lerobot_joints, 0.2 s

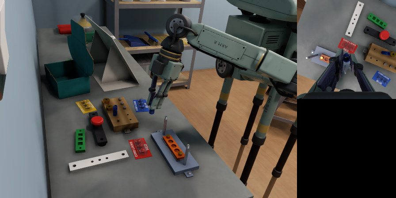R joints -84 105 65 123 79 94 113, 631 135 187, 28 9 -96, 40 -92 4, 16. Torso joints 568. Base. Camera 920 764 611, -34 -79 -51, -93 35 7
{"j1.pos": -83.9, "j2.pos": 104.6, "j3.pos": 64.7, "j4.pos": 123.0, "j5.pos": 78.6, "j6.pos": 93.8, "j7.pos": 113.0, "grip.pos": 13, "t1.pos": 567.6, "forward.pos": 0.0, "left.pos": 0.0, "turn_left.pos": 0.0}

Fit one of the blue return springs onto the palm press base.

{"j1.pos": -91.2, "j2.pos": 103.4, "j3.pos": 63.5, "j4.pos": 123.9, "j5.pos": 78.6, "j6.pos": 95.6, "j7.pos": 113.8, "grip.pos": 8, "t1.pos": 567.6, "forward.pos": -0.1, "left.pos": 0.0, "turn_left.pos": 0.0}
